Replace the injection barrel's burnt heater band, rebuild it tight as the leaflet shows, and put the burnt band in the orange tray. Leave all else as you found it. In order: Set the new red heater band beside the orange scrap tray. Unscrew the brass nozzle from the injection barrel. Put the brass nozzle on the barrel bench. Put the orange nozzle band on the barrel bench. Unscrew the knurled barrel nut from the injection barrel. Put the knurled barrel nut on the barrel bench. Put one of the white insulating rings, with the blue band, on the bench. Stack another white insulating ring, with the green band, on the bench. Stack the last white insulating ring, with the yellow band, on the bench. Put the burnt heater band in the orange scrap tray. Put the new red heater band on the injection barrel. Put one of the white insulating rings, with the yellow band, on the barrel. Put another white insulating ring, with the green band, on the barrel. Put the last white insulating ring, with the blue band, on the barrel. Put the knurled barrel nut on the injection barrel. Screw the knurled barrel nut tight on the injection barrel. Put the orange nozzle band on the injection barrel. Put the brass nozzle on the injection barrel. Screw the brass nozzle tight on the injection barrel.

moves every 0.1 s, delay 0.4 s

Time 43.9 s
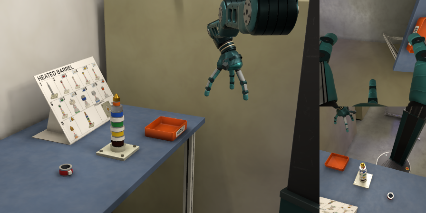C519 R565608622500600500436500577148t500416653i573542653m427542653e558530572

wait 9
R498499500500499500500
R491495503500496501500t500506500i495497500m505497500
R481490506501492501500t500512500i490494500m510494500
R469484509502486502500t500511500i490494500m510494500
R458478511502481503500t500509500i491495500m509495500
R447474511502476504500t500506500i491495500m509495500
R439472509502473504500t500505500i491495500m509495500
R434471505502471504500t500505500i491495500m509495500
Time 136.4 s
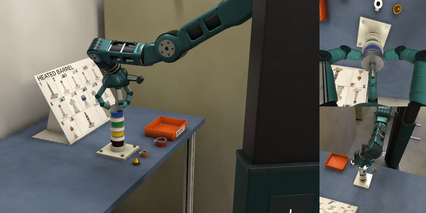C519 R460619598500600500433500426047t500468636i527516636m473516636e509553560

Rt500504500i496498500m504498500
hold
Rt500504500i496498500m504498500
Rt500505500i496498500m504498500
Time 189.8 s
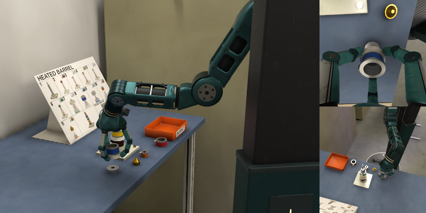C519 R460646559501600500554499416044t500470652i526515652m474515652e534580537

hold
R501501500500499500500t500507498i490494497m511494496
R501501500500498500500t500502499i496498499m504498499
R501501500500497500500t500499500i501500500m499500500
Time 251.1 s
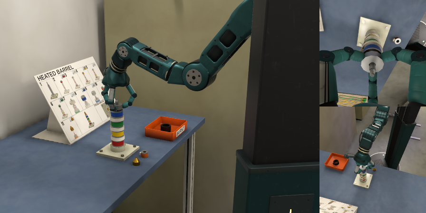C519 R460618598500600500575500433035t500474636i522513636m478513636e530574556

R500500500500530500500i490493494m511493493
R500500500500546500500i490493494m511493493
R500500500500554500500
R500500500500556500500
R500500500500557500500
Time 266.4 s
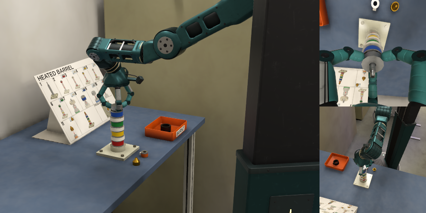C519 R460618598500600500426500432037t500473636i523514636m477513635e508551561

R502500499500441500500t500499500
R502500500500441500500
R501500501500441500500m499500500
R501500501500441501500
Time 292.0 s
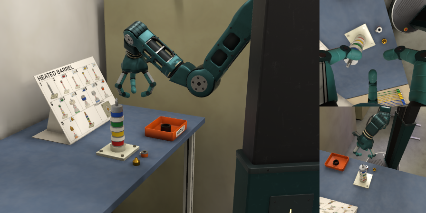C519 R480605591500600500520500402047t500468636i527516636m473516636e536580550

R500556500500507500500
R501545499501506501500
R500531499501505501500
R500521500
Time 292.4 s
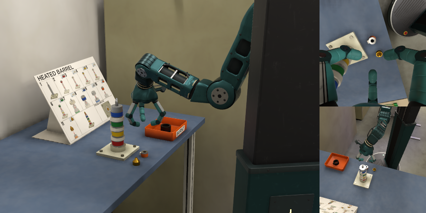C519 R486633588500600499518499402047t500468636i527516636m473516636e548586545

R499510501
hold
hold
hold
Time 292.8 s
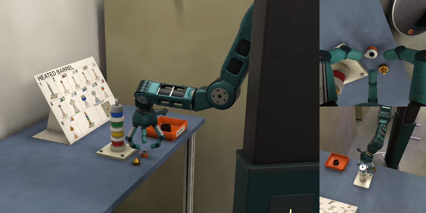C519 R486652588500600500510500400047t500468636i527516636m473516636e548585544

hold
R500507500t500501500i499499500m501499500
R499514500t500504500i496498500m503498500
R499516500
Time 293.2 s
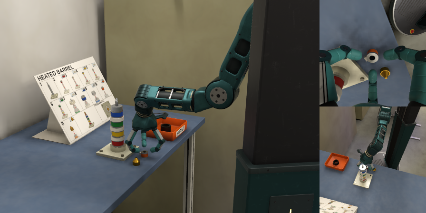C519 R486655588500600500509500400047t500468636i527516636m473516636e547585545

R499513500t500501500i499500500m500500501
R500507500t500503499i496498498m504498498
Rt500501500i499500500m501499500
R501500500t500503499i495497498m505497498
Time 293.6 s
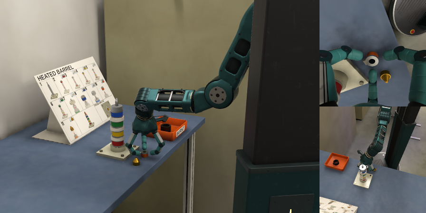C519 R486658588500600500509500400042t500471636i525515636m475515636e547585545

Rt500500501i501501501m499500501
Rt500501501i499500501m501499501
Rt500506501i497498501m503498501
Rt500505500
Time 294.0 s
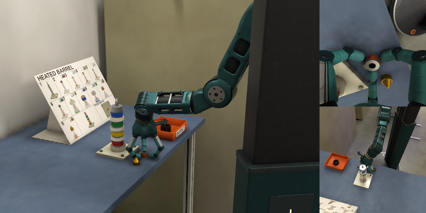C519 R486661588500600500509500400037t500473636i523513635m477513636e546585545

Rt500504500i496498500m504498500
Rt500503500i496498500m504498500
Rt500503500m504498500
Rt500501500i499500500m501500500
Rt500501498i497498498m503498498
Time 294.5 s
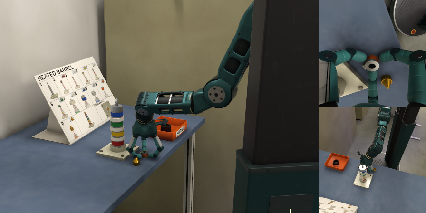C519 R486661588500600500509500400028t500478636i519511636m480511636e546585545

Rt500503496i494496495m507496495
Rt500506496i491495494m509495494
R500498500t500505497
R500490500i493496496
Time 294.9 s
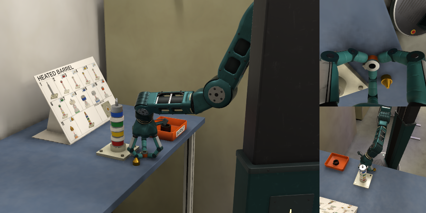C519 R486661588500600500509500400023t500480637i517510636m483510637e546585545

R500480500
R500467500
R500456500
R500445500
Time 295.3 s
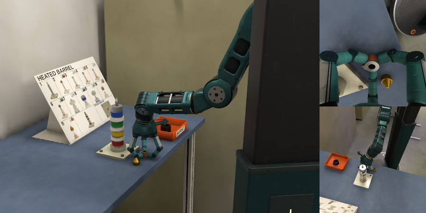C519 R486660588500600500509500400020t500481635i515509635m484509636e546585545

R499438500
R499433501
R497432502
R491433504500499499500
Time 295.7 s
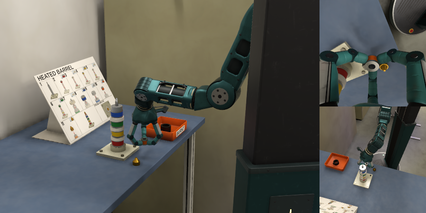C519 R486646588499600500509500400020t500481635i515509635m484509636e548586544

R481438508
R466451514499499499500
R455468519499499499500
R453487519
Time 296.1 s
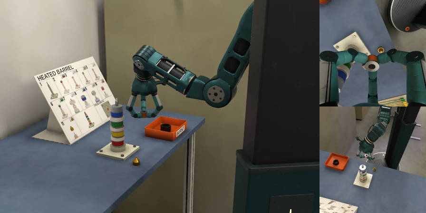C519 R485619589499600500509500400020t500481635i515509635m484509636e545584546

R459500516
R472509511
R485511506
R494508503
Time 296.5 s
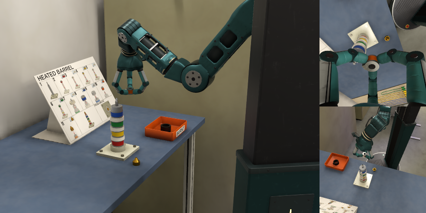C519 R471601594500600500511500401020t500481635i515509635m484509636e529575553

hold
R500501500
hold
hold
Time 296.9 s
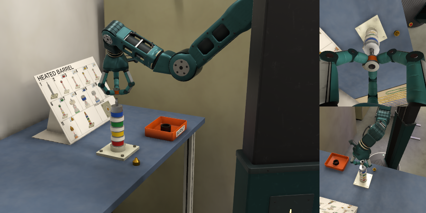C519 R461604598501600499511499401020t500481635i515509635m484509636e520567556

Ri494495496m508494494
R501502500
R501506500
R501510500i494495496m508494494
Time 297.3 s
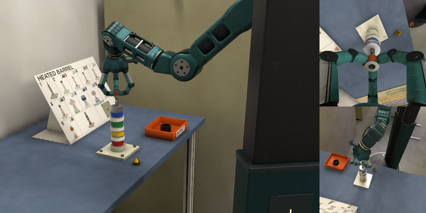C519 R460605598500600500511500401020t500481635i515509635m484509636e520567556

R500512500t500504498i494495496m508494494
R500511500i494495496m508494494
R500510500i494495496m507494494
R500508499i494495496m507494494
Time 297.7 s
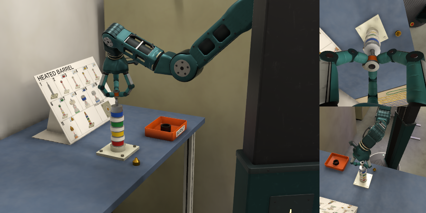C519 R461606598500600500511500401020t500481635i515509635m484509635e520567556

Ri494495496m507494494
R500501500i494495496m507494494
Ri494495496m507494494
Ri494495496m507494494
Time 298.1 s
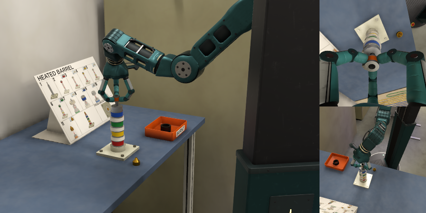C519 R461611598500600500511500401020t500481635i515509635m484509635e521568556

R500503500i494495496m507494494
R501508500i494495496m507494494
R501510500i494495496m507494494
Ri494495496m507494494
Ri494495496m507494494
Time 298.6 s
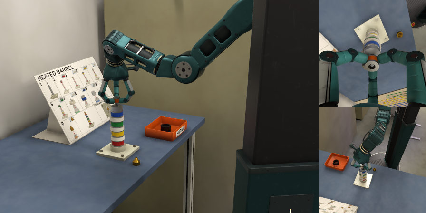C519 R460612598500600500511500401020t500481635i515509635m484509635e521568556

Ri494495496m507494494
Ri494495496m507494494
R500500500500499500500t500502499i497497498m504497497
R500500500500498500500t500499500i499500500m501500500
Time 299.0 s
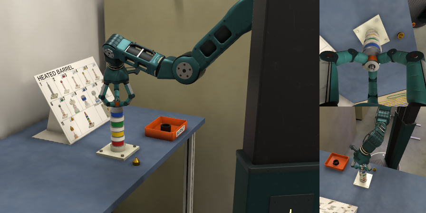C519 R461615598500600500511500401020t500481635i515509635m484509635e522569555

R500500500500497500500i501500500m499500500
R500500500500497501500t500498500i501501500m499501500
R500495500t500498500i502501500m498501500
R501485500500500500500t500497500i502501500m498501500
R501473499500502500500t500495500i506503500m494503500
R502464497500503500500
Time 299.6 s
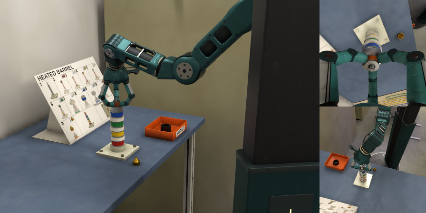C519 R461615598500600500513500401022t500479636i516509635m483510636e522569555

R509467487500498500500t500497501i504503501
R521479470500489499500
R531497456500481499500
R535512450500477499500
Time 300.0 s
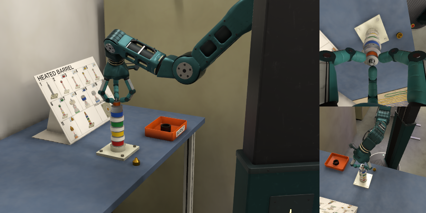C519 R461609598500600500514500401029t500476636i519511635m481511636e522569556

R532530455500481500500m500500501
R524548468499491500500
R514562481499500499500
R506567491499505499500
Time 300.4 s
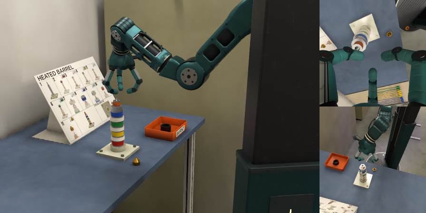C519 R468600588499600500526500403037t500473637i523513636m477513636e527574550

R502566497500507500500
R501562498500507501500
R501554499500506501500
R501544499500505500500
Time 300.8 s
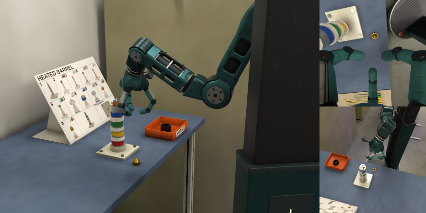C519 R478617574500600500540500409037t500473637i523513636m477513637e544585541

R500532500500504500500
R499521500
R500512501500501501500
hold
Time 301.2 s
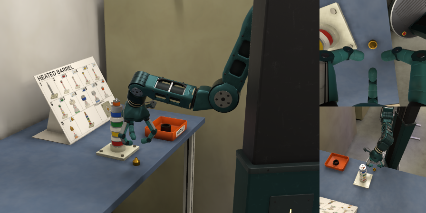C519 R479643573500600500532500405037t500473637i523513636m477513637e548586540

hold
hold
R500500500
R499505500500499500500
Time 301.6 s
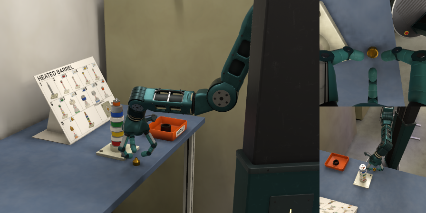C519 R479653573500600499528499404037t500473637i523513636m477513637e547586540

R499514500500496500500
R500520500500495500500
R501519500
R501513500
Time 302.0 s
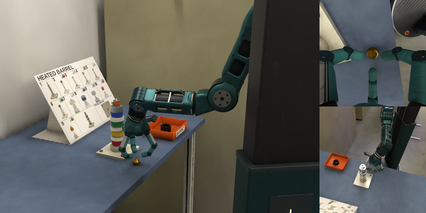C519 R479653573500600499528500404037t500473637i523513636m477513637e547586540

R500506499
R500502499
hold
hold
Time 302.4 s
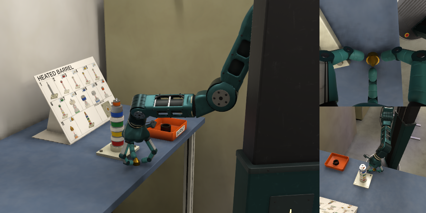C519 R479660573500600499533499406037t500473637i523513636m477513637e546586540

Rt500505500i496498500m505497500
hold
Rt500505500i496498500m505497500
Rt500503500i496498500m505497500
Rt500503500i496498500
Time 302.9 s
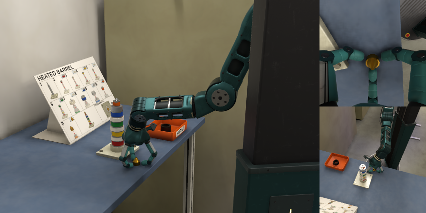C519 R479661573500600500533500406037t500473637i523513636m477513637e546585540

Rt500501500i496498500m501500500
Rt500500499i498499499m502499498
Rt500502497i496498496m505497496
R500495501i497498497
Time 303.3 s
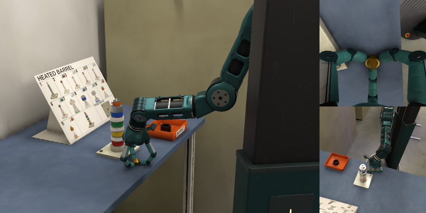C519 R479661573500600500533500406026t500478637i519511636m482510637e546585540

R500484501t500504498i496497497m506497497
R500471500501499500500t500503499i496497498m505497498
R500459500500498500500
R500447500500495500500
R500437500500491500500t500504498i495497497m506496496
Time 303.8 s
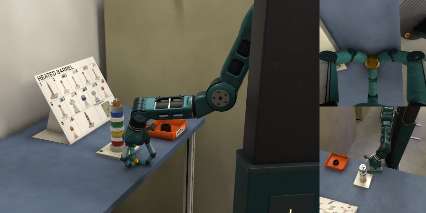C519 R479661573500600499533500406022t500479635i517510635m484509636e546586540

R499432501500488499500i494496497m507496496
R498430503500486499500
R494431508500485499500i494496496
R488433515499484499500i494496496
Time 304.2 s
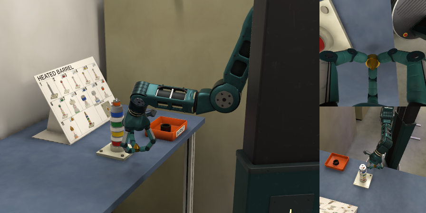C519 R479645573499600500536500407022t500480636i517510636m484509636e549587540

R479445528499484500500i494496496
R471465541500485500500
R468485547500487500500
R469497544500489500500
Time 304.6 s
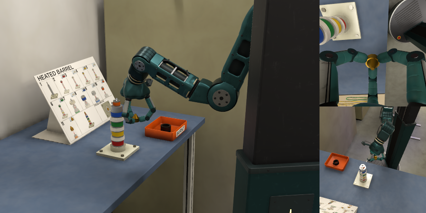C519 R478617574500600501552501415021t500480636i516509636m485509636e546585541

R476505534500492500500
R485511521
R493511509
R498506502
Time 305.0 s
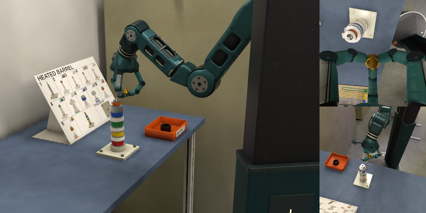C519 R468601588500600500569500428021t500480636i516509636m485509636e532577552

hold
hold
R500504499
R500508499
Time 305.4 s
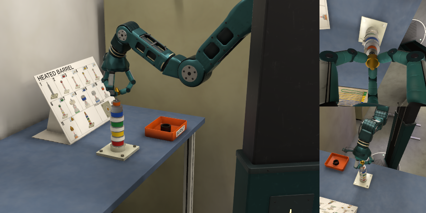C519 R460605598501600499574499433021t500480636i516509636m485509636e527572558

R500510499
R500509499
R500506499
Ri494495496m506495495
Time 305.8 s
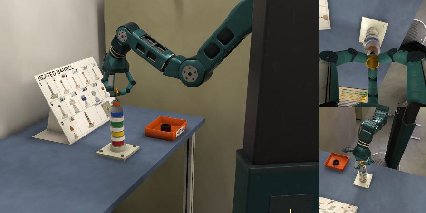C519 R460605598500600500574500433021t500480636i516509636m485509636e528572558

Ri494495496m506495495
Ri494495496m506495495
Rt500505498i493494495m508494495
R500500501500504500500t500507496i490493493m511492492
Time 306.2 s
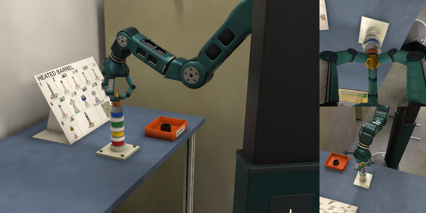C519 R460609598500600500574500433021t500480636i516509636m485509636e528573557

R500500501500512500500t500508496i489492493m511492492
R500500501500530500500i489492493m511492492
R500500501500546500500i489492493m511492492
R500501501500555500500i489492492m511492492
R500500501500557500500i489492492m511492492
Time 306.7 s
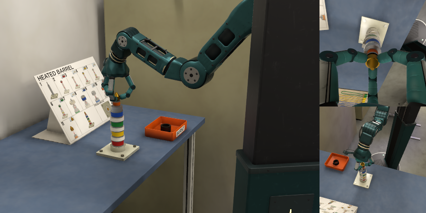C519 R460609598500600500573500432021t500480636i516509636m485509636e528573557

R501500501501557500500i489492492m511492492
R501500501500557499500i490492492m511492491
R501500500500557499500i490492492m511492491
R501500500500554500500i490492492m511492491
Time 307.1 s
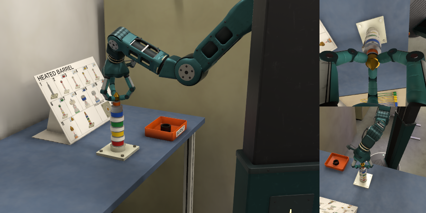C519 R460609598500600499525499403021t500480636i516509636m485509636e523569556

R502500500500535500500i490492492m511492492
R502500500500514500500i490492492m511492492
Ri490492492m511492491
Ri490492492m511492491
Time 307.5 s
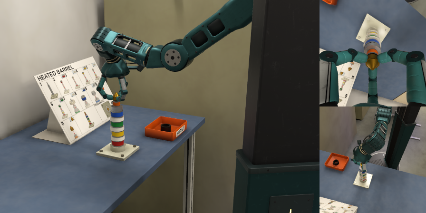C519 R460609598500600500448500415021t500480636i516509636m485509636e512557559

Rt500506497i492494494m509493494
R502499500500498500500t500502499i497498498m503498498
R501499500500497500500t500499500i501500500m499500500
R501499500500495500500t500498500
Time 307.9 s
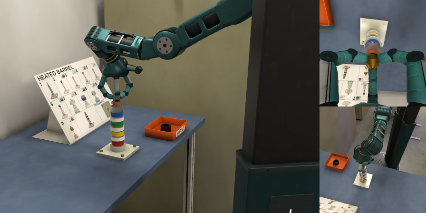C519 R460609598500600501424500435021t500480636i516509636m485509636e508551561

R501499500499490501500t500498500i501501500m499501500
R500500500499472501500t500497500i502501500m499501500
R500500499500453501500t500498500i502501500m498501499
R500500499501442500500i502501499
R501500500501441500500
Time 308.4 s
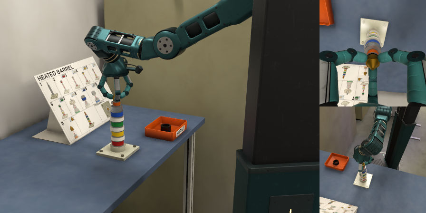C519 R460609599501600501426501433024t500479636i517510636m483510637e508551561

R501500500500441500500i501500500m498501500
R501500500500441500500
R501500501500441501500
R501500501500445501500
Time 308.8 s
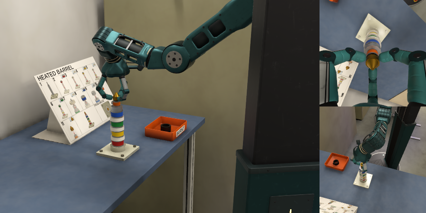C519 R460609598500600500473500404029t500477636i519511636m481511636e516562557

R500500501500465501500
R500500501500486501500
Ri500500501
R500500500500500500500
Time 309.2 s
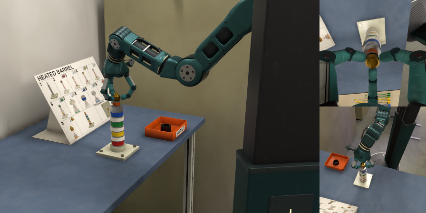C519 R460609598500600500553500415031t500476636i520512636m479512636e526572556

Rt500503500i498499500m502499500
R500500500500501500500t500505501i496497500m504498501
R501500500500503500500
R500500500500505500500t500504500i496498500m504498500
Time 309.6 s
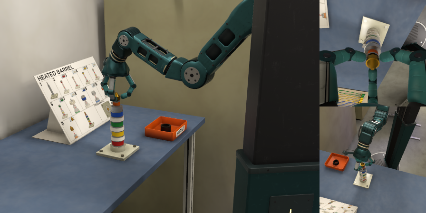C519 R460609599499600500577501436031t500476636i520512636m479512636e529573558

R500500500500509499500t500500499i498499498m503499498
R500500499499527499500t500504496i494496495m507496495
R500500499499546500500t500507495i489494492m511494492
R500500500500557500500t500508495m511494492
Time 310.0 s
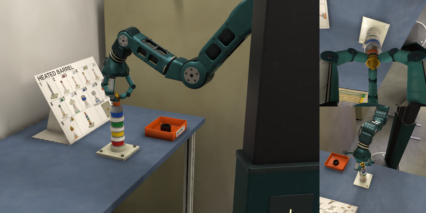C519 R460609598499600500576501435024t500480637i518510637m482511637e529573557

R500499500501559500500m510494493
R500499500501559499500
R500499500500559500500
R500499500500559500500
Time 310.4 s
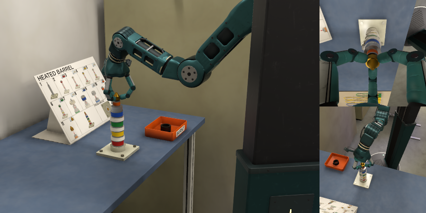C519 R460609598500600499548499412021t500481636i516509635m484509636e526571556

R500499500500555500500
R501499500500536499500
hold
Rt500506497i492495495m508495495
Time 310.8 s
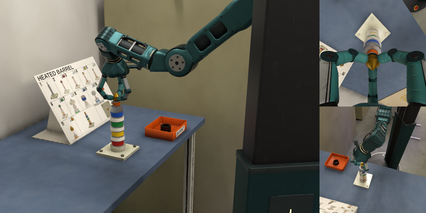C519 R460609598500600500467500405021t500481636i516509635m484509636e515562557

R501499500500500500500t500504497i494496496m506496496
Ri494496496
Rt500505497i492495495m507495495
Rt500504497i494496496m506496496
